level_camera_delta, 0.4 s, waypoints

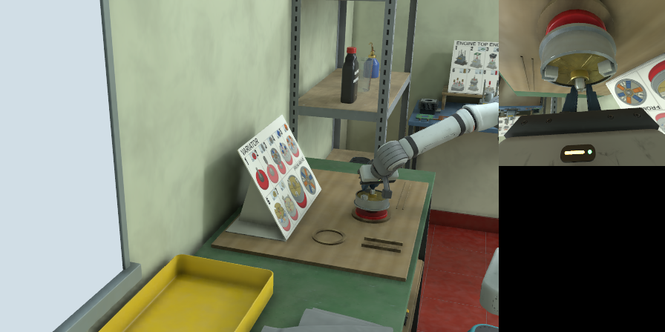R 380 703 1754, -13 71 70, -98 -1 -18, 16. Base. Camera 799, 0 34 94, 100 0 0

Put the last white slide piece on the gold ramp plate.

R500497500500500500515
